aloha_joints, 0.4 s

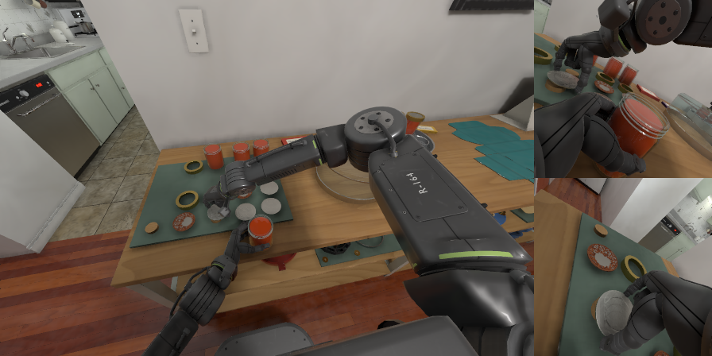R joints 98 15 -117 98 66 -33 45, 492 77 794, 0 0 -100, 57 82 0, 43, tips 13 2 105, 12 78 105, 5 37 56, -8 34 50, -18 34 45. L joints -7 24 -44 132 -13 -36 104, 376 -43 808, 25 -92 -29, -97 -26 0, 65, tips 13 -3 105, 17 -81 107, 3 -79 105, -11 -78 102, -23 -77 91. Torso joints 607. Base. Head -11 45. Camera 133 -15 1280, 69 -14 -71, -19 -98 0
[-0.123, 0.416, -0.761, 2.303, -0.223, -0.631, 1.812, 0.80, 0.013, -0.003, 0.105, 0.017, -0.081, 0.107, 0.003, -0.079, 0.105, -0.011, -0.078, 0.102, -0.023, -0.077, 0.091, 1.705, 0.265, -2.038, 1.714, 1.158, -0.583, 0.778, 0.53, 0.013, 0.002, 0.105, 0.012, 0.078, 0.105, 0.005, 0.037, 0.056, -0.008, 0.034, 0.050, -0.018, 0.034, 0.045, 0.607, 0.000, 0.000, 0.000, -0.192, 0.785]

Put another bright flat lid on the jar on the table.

[-0.123, 0.417, -0.762, 2.300, -0.222, -0.628, 1.813, 0.61, 0.013, -0.039, 0.099, 0.016, -0.067, 0.109, 0.004, -0.065, 0.104, -0.011, -0.073, 0.103, -0.023, -0.078, 0.091, 1.855, 0.403, -2.003, 1.933, 1.235, -0.656, 0.791, 0.34, 0.013, 0.009, 0.105, 0.013, 0.071, 0.106, 0.005, 0.037, 0.056, -0.008, 0.034, 0.051, -0.018, 0.034, 0.045, 0.608, 0.000, 0.000, 0.000, -0.191, 0.785]
